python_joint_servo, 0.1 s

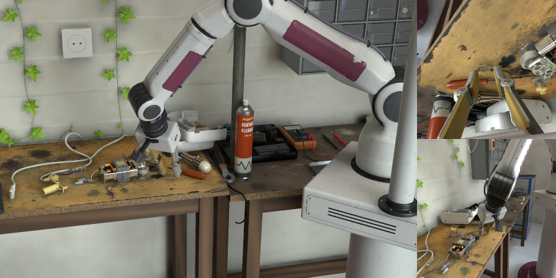R joints -24 53 90 -39 51 -48, 566 95 33, 9 -49 -86, 98 18 0, 28. Camera -355 1478 845, 46 -79 -40, -86 -51 2
arm.servo_j([-0.418, 0.932, 1.572, -0.676, 0.896, -0.830])
arm.gripper.move(0.028)

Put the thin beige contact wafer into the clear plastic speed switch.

arm.servo_j([-0.418, 0.927, 1.572, -0.672, 0.903, -0.834])
arm.gripper.move(0.023)
